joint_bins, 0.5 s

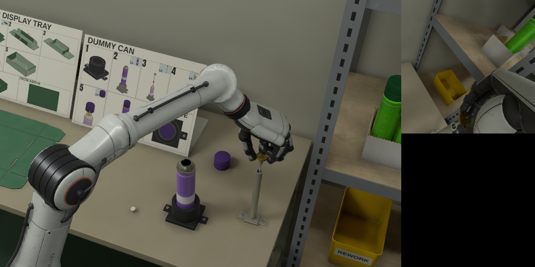R joints 30 18 78 -46 68 32, 606 -400 270, 0 1 -100, 32 -95 0, 24, tips 22 44 176, 33 90 178, 9 89 177, -14 58 84, -30 58 76. Torso joints 421. Camera -462 -491 1362, 70 17 -70, 26 -97 3

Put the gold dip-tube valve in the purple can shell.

128 141 50 114 201 72 18 128 128 128 128 128 128 128 128 128 127 130 125 127 129 125 128
